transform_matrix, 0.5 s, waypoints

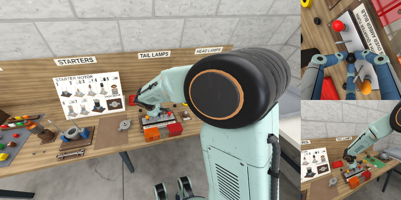R 461 48 79, 23 -41 -88, -44 77 -47, 18, tips 0 -17 145, 15 9 145, -15 9 146. Base. Camera 61 192 615, 71 -16 -69, -22 -98 0
matrix: -0.869 -0.436 0.234 0.461 -0.495 0.765 -0.412 0.048 0.001 -0.474 -0.880 0.079; gripper: 0.018; thumb: 0.000 -0.017 0.145; index: 0.015 0.009 0.145; middle: -0.015 0.009 0.146
base: 0.000 0.000 0.000

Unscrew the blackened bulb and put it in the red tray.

matrix: -0.870 -0.435 0.233 0.464 -0.493 0.766 -0.413 0.050 0.001 -0.474 -0.880 0.134; gripper: 0.004; thumb: 0.000 0.002 0.135; index: -0.008 -0.004 0.130; middle: 0.009 -0.004 0.130
